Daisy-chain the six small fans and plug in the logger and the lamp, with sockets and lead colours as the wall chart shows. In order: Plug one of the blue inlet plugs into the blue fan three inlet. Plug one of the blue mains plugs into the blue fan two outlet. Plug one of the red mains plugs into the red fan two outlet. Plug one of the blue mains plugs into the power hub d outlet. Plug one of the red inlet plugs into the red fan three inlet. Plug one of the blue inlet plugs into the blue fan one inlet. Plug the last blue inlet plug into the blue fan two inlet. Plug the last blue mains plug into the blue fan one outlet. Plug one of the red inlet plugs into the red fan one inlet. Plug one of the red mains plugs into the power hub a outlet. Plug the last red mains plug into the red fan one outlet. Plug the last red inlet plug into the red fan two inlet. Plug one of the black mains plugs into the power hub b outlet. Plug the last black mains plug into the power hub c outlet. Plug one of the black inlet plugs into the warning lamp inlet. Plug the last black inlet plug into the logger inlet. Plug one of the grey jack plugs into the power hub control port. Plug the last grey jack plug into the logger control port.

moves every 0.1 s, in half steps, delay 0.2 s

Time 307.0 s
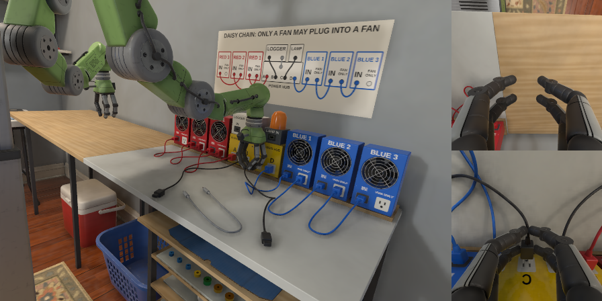C514 R530575482502600504420499560000t518495648i518510647m482517646r482484645e479516420 L372548542505600507424500565034t518525647i518475647m482475647r482525646e371513465

R509502506
R507502508
R506500506
R505500504
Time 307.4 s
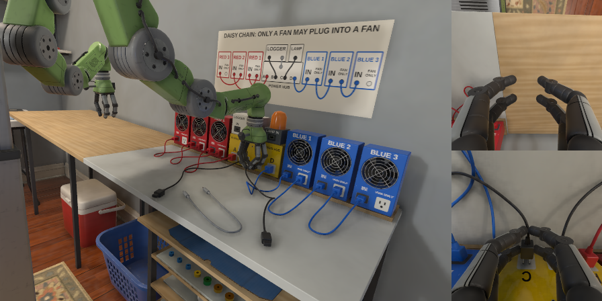C514 R531575484502600504420499560000t518495648i518510647m482517646r482484645e481514422 L372549542505600507424500565034t518525647i518475647m482475647r482525646e371513465

hold
hold
R507500503504500495500
R511502510508500493500
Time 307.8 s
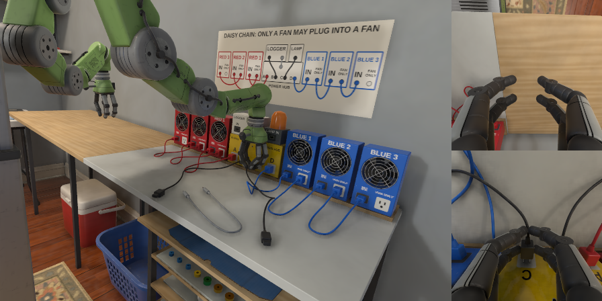C514 R532575485502600504420499560000t518495648i518510647m482517646r482484645e481514422 L372548542505600507424500565034t518525647i518475647m482475647r482525646e371513465

R513502513
R516500514
R517500516
R519498519
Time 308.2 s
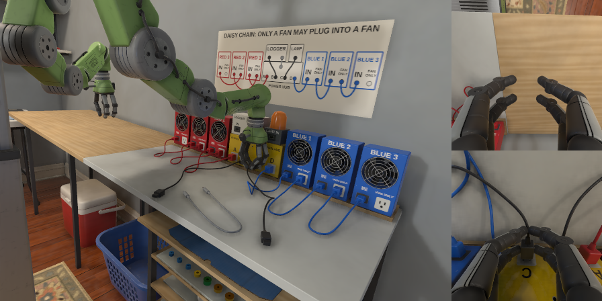C514 R533575486504600507420500560000t518495648i518510647m482517646r482484645e481514423 L371548542506600507424500565034t518525647i518475647m482475647r482525646e371513465

hold
hold
hold
hold
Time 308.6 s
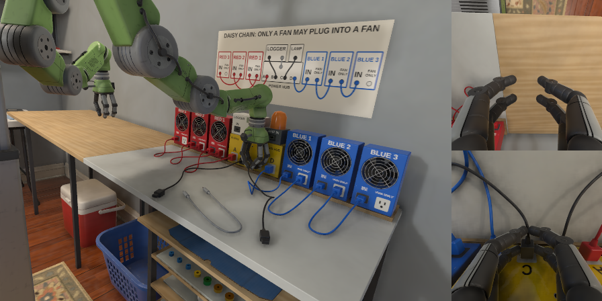C514 R534575487504600506420499560000t518495648i518510647m482517646r482484645e483513424 L371548541506600507424500566034t518525647i518475647m482475647r482525646e371513465

R507500503
R501500497
R497500495
R496500493
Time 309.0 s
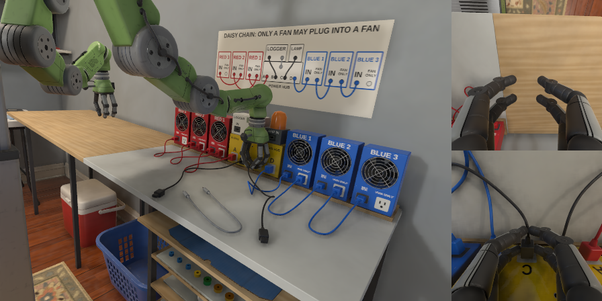C514 R534575487505600507420500560000t518495648i518510647m482517646r482484645e482514423 L371548542506600507424500565034t518525647i518475647m482475647r482525646e371513465

hold
hold
hold
hold
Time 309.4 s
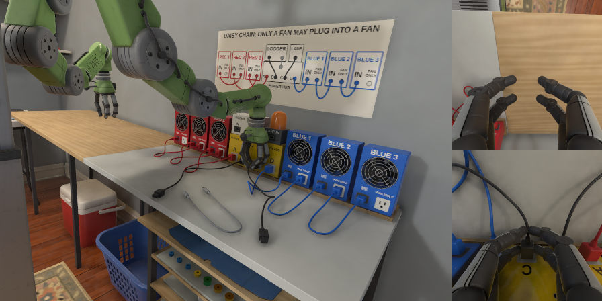C514 R534575487505600507420500560000t518495648i518510647m482517646r482484645e481514422 L372549542505600507424500565034t518525647i518475647m482475647r482525646e371513465

hold
R498500497t500531479i500459472m500461477r500538478
Rt500520486i500470481m500470485r500528485
R501500497t500498496i500494495m500491496r500508497
Rt500482499i500512500m500506501r500493501
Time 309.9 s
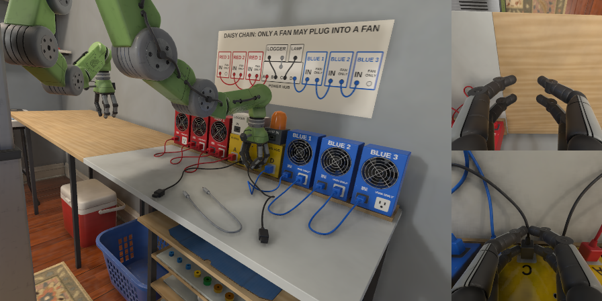C514 R534575487505600507420500560000t518495648i518510647m482517646r482484645e481514422 L372549542505600507424500565034t518525647i518475647m482475647r482525646e371513465

R501500497t500481500i500517501m500508501r500491501
Rt500482501i500519502m500509501r500491501
Rt500493501i500509501m500506501r500494501
Rt500499500i500502500m500502500r500498500
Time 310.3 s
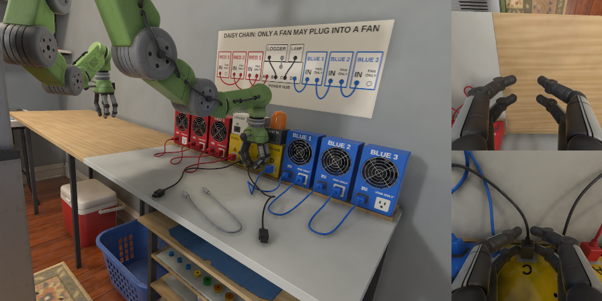C514 R534575486505600507420500560027t518478647i518521646m482522646r482478646e481514422 L372549542505600507424500565034t518525647i518475647m482475647r482525646e371513465

Rm500499500
R499500498t500501500r500501500
R496490493t500501500i500499500
R489478486
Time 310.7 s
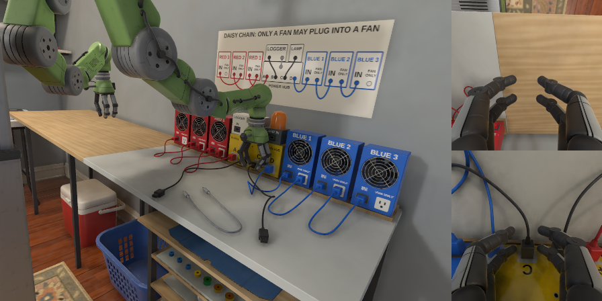C514 R534575487505600507420500560035t518474647i518526647m482525647r482474646e481514422 L372549542505600507424500565034t518525647i518475647m482475647r482525646e371513465

R484462470500502500500
R482452455500508500500
R482456429500528500500
R483470407499550503500
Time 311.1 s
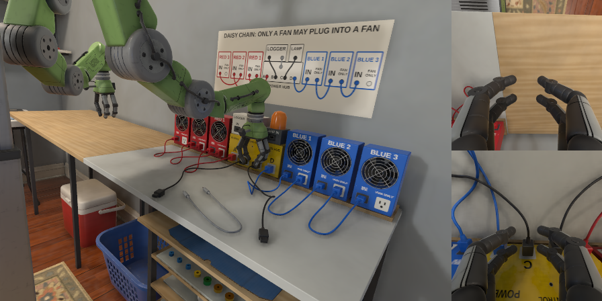C514 R531567481506600508421500562034t518475647i518525647m482525647r482475647e478516418 L372549542505600507424500565034t518525647i518475647m482475647r482525646e371513465

R485486394498566504500
R489498394498574504500
R493504399498578501500
R494506405498580501500
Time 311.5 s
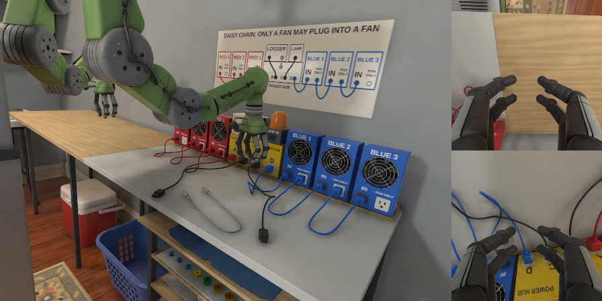C514 R528563462507600505453499588034t518475647i518525647m482525647r482475647e471522405 L372548542506600507424500565034t518525647i518475647m482475647r482525646e371513465

R496506409497580502500
R498506412498580504500
R500506416499580503500
R501506417498580501500
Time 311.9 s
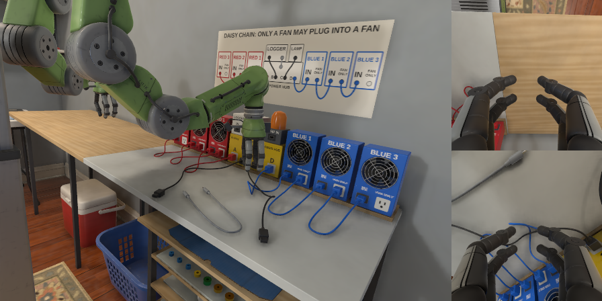C514 R527563443508600500507499600034t518475647i518525647m482525647r482475647e466525396 L372549542505600507424500565034t518525647i518475647m482475647r482525646e371513465

R503506416498580501500
R505506415498578501500
R504506411498578501500
R506504410498578501500
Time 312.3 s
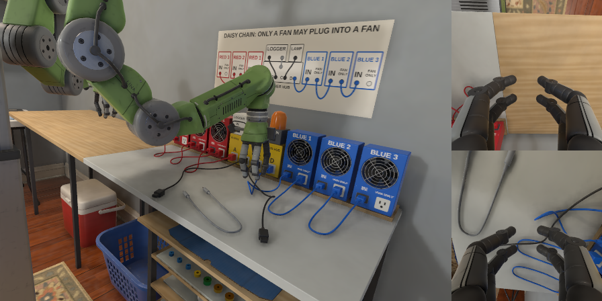C514 R528564426506600496559499581034t518475647i518525647m482525647r482475647e462528390 L372548542505600507424500565034t518525647i518475647m482475647r482525646e371513465

R507506404498578501500
R509506399500578500500
R507514393500574500500
R508522394498566501500
